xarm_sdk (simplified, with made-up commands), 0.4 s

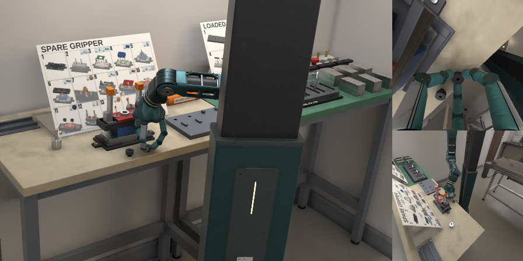R 134 270 20, 0 0 -100, -78 -63 0, 20, tips 0 -18 151, 15 9 151, -16 9 151. Base. Camera -1447 372 821, 90 -14 -42, -12 -99 8
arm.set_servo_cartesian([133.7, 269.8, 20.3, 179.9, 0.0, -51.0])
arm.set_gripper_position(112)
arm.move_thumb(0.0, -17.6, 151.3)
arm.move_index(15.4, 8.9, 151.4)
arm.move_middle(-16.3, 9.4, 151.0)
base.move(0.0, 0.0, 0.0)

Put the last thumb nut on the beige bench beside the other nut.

arm.set_servo_cartesian([133.6, 269.6, 20.6, 179.8, 0.0, -51.0])
arm.set_gripper_position(103)
arm.move_thumb(0.0, -18.7, 151.4)
arm.move_index(16.5, 8.9, 151.4)
arm.move_middle(-17.3, 9.4, 151.0)
